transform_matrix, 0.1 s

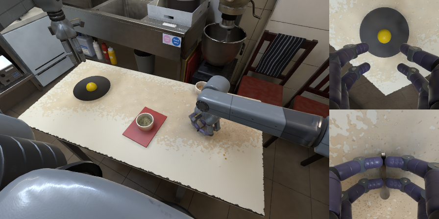R 567 59 11, 0 0 -100, 42 91 0, 2, tips 22 -11 156, 22 11 156, -22 11 156, -22 -11 156. L 541 751 220, 0 0 -100, -50 -87 0, 56, tips 22 38 176, 22 -38 176, -22 -38 176, -22 38 176. Camera 118 35 675, 55 28 -78, 46 -89 0
right matrix: -0.907 0.420 -0.004 0.567 0.420 0.907 0.003 0.059 0.005 0.001 -1.000 0.011; gripper: 0.002; thumb: 0.022 -0.011 0.156; index: 0.022 0.011 0.156; middle: -0.022 0.011 0.156; ring: -0.022 -0.011 0.156
left matrix: 0.867 -0.499 -0.003 0.541 -0.499 -0.867 0.001 0.751 -0.003 0.001 -1.000 0.220; gripper: 0.056; thumb: 0.022 0.038 0.176; index: 0.022 -0.038 0.176; middle: -0.022 -0.038 0.176; ring: -0.022 0.038 0.176

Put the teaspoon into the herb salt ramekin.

right matrix: -0.896 0.441 -0.051 0.566 0.441 0.897 0.026 0.062 0.057 0.000 -0.998 0.041; gripper: 0.000; thumb: 0.022 -0.009 0.154; index: 0.022 0.007 0.154; middle: -0.022 0.007 0.154; ring: -0.022 -0.006 0.153
left matrix: 0.867 -0.499 -0.003 0.540 -0.499 -0.867 0.001 0.751 -0.003 0.000 -1.000 0.220; index: 0.022 -0.037 0.176; ring: -0.022 0.037 0.176
